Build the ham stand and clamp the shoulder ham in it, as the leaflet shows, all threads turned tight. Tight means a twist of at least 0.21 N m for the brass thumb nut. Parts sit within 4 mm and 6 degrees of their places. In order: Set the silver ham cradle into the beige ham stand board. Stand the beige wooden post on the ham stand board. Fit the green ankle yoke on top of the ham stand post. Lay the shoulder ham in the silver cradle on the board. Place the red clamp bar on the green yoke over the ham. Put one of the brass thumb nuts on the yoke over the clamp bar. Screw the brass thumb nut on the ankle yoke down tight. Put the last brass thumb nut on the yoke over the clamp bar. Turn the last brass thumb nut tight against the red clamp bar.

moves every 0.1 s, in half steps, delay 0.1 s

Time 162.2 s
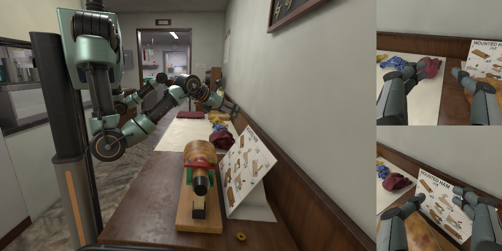C517 R542540430575551543554493416052t500464645i512534647m488534647e439554376 L508540535586551508505507400048t500533645i512468647m488468647e393553520

hold
hold
hold
hold
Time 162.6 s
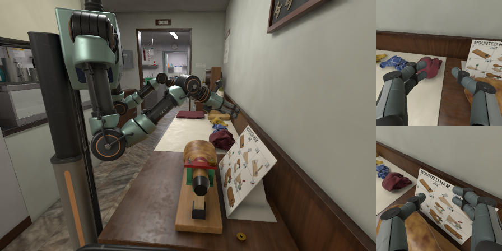C517 R545542431574552543554494416052t500464645i512534647m488534647e440554377 L511542535585552508505506400048t500533645i512468647m488468647e394554520

hold
R494498496497496499500i500499500m500499500
R502514486488480497500t500502500i500498500m500498500
R506526471478462495500t500508499i500494499m500494499
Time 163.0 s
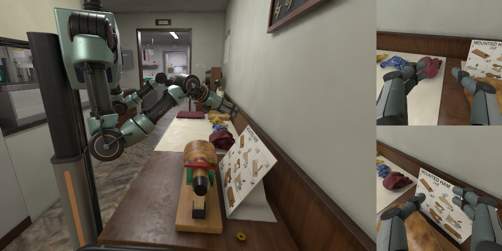C517 R544542430572552546559489420051t500464645i512533647m488533647e442552370 L510541536585551508505506400048t500533645i512468647m488468647e394553520

R505532463474454496500t500503500i500498500m500498500
R503538453472450495500t500500501i500501500m500501500
R500548438466440493500t500497501
R501556429464436492500 L496498502
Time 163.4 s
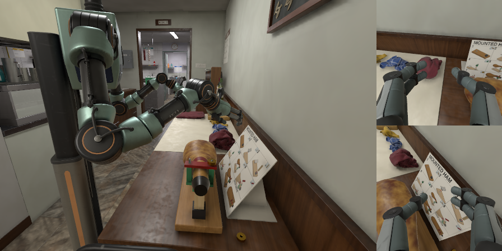C517 R545551419554562558583472452048t500467646i512532646m488532646e450537343 L510541535585551508505507400048t500533645i512468647m488468647e394553520

R504562421461436491500
R505564421464440492500
R505566421465440492500
R503566424468442493500
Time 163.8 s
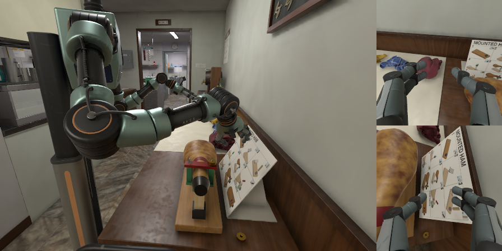C517 R546566401530575558592460504049t500466646i512533646m488532646e456528335 L511541535585551508505507400048t500533645i512468647m488468647e394553520

R501570425466442493500
R504572426465442492500
R503574430465444492500
R504578432464444492500
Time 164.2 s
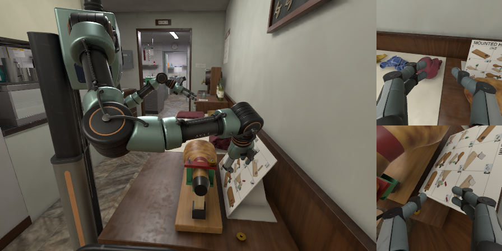C517 R547583385511587547578462551049t500466646i512533646m488533646e462531341 L510541535585551508505507400048t500533645i512468647m488468647e394554520

R502580437464444492500
R502584442464440492500
R502588451463438491500
R501590458463438491500
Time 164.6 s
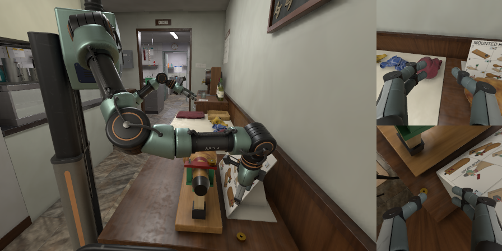C517 R547602371500597525544478587049t500466646i512533646m488533646e468536353 L511541535585551508505507400048t500533645i512468647m488468647e394554520

R500582471465444492500
R501572484468452493500
R501552493475464494500
R499532498484476494500
